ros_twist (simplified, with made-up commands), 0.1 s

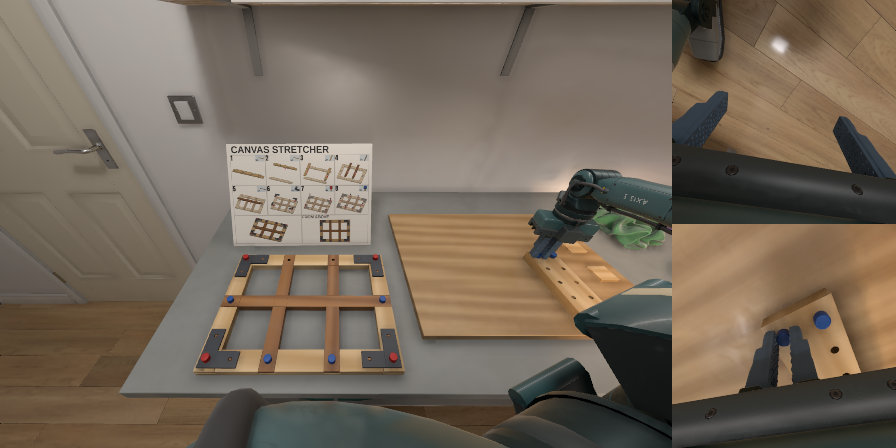R 332 -690 887, 0 0 -100, -57 -82 0, 13. L 21 369 402, 1 -1 -100, -1 100 -1, 110. Base. Head -20 39. Camera 110 -29 1342, 73 -27 -63, -34 -94 0

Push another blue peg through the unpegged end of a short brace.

right_twist: {linear: {x: 0.003, y: 0.009, z: 0.120}, angular: {x: 0.00, y: 0.00, z: 0.00}}
right_gripper: {position: 0.000}
left_twist: {linear: {x: 0.000, y: 0.000, z: 0.000}, angular: {x: 0.00, y: 0.00, z: 0.00}}
left_gripper: {position: 0.110}
cmd_vel: {linear: {x: 0.000, y: 0.000}, angular: {z: 0.00}}
head: {pan: 0.00, tilt: 0.00}
